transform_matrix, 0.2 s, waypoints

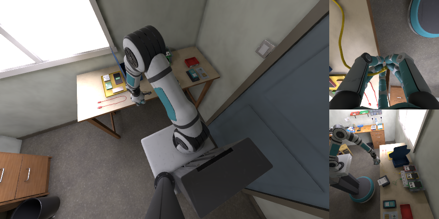R 536 129 891, 15 -4 -99, -38 92 -9, 15, tips 0 -14 145, 15 -5 144, 9 9 146, -15 11 147, -11 -3 144. Base. Camera 0 159 1692, 41 -21 -89, -44 -90 0
matrix: -0.914 -0.377 0.148 0.536 -0.386 0.922 -0.036 0.129 -0.123 -0.090 -0.988 0.891; gripper: 0.015; thumb: 0.000 -0.014 0.145; index: 0.015 -0.005 0.144; middle: 0.009 0.009 0.146; ring: -0.015 0.011 0.147; little: -0.011 -0.003 0.144
base: 0.000 0.000 0.000

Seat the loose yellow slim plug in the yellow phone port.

matrix: -0.873 -0.441 0.209 0.529 -0.465 0.882 -0.080 0.139 -0.149 -0.167 -0.975 0.880; gripper: 0.000; thumb: 0.000 -0.008 0.142; index: 0.007 -0.001 0.139; middle: -0.002 0.003 0.139; ring: -0.001 0.002 0.139; little: -0.004 -0.001 0.139
